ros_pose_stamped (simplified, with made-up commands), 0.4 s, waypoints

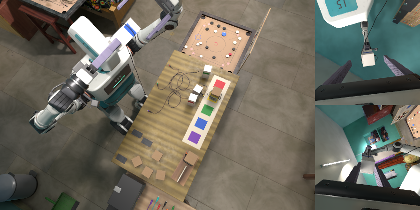R 301 -6 807, 0 100 5, -55 4 -83, 48. L 300 103 814, 0 -100 -6, 82 4 -57, 127. Base. Camera 719 -214 1416, -26 20 -95, 77 64 -7
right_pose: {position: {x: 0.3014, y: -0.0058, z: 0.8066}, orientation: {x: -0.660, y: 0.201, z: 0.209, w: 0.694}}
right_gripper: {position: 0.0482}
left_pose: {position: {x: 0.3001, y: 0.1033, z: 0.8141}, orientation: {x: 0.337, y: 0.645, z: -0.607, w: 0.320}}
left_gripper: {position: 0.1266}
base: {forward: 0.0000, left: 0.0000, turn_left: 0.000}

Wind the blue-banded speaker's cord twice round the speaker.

right_pose: {position: {x: 0.3014, y: -0.0058, z: 0.8066}, orientation: {x: -0.654, y: 0.208, z: 0.217, w: 0.694}}
right_gripper: {position: 0.0383}
left_pose: {position: {x: 0.3001, y: 0.0877, z: 0.8141}, orientation: {x: 0.336, y: 0.646, z: -0.607, w: 0.318}}
